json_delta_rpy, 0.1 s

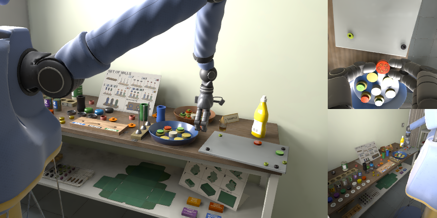R 436 -743 81, 0 0 -100, -97 24 0, 29, tips 0 -27 158, 15 24 160, -15 25 160. Base. Camera -792 -680 577, 94 10 -32, 12 -99 5

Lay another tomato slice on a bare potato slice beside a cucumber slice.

{"arm": {"position": {"x": 11.4, "y": 18.1, "z": -2.7}, "grip": 0.18}, "base": {"forward": 0.0, "left": -0.1, "turn_left": 0.0}}
